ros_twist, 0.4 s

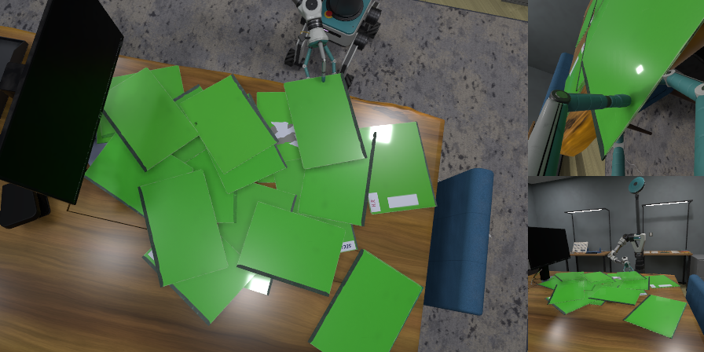R 658 121 20, 76 59 -29, -23 -18 -96, 52, tips 0 16 188, 34 23 200, -33 25 199. Base. Camera 1431 237 1418, -22 -11 -97, -45 89 1

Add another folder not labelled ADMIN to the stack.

twist: {linear: {x: 0.006, y: -0.001, z: 0.078}, angular: {x: 0.03, y: -0.05, z: 0.02}}
gripper: {position: 0.061}
thumb: {thumb_x: 0.000, thumb_y: 0.007, thumb_z: -0.008}
index: {index_x: 0.000, index_y: 0.000, index_z: 0.000}
middle: {middle_x: 0.000, middle_y: 0.000, middle_z: 0.000}
cmd_vel: {linear: {x: 0.000, y: 0.000}, angular: {z: 0.000}}
